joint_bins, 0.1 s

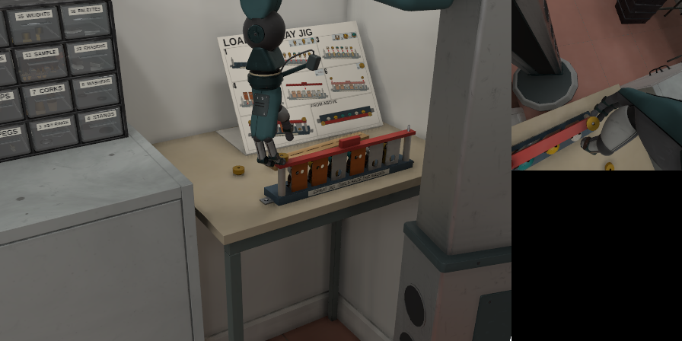R joints -53 69 116 -3 -79, 275 235 123, 40 -45 -80, -54 58 -60, 41, tips 15 20 125, 24 75 126, 7 77 125. Torso joints 942. Base. Camera -722 517 551, 89 -20 -42, -23 -97 -2

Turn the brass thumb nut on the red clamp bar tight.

132 128 126 129 166 69 128 128 128 128 128 128 127 127 128 128 128 128 128
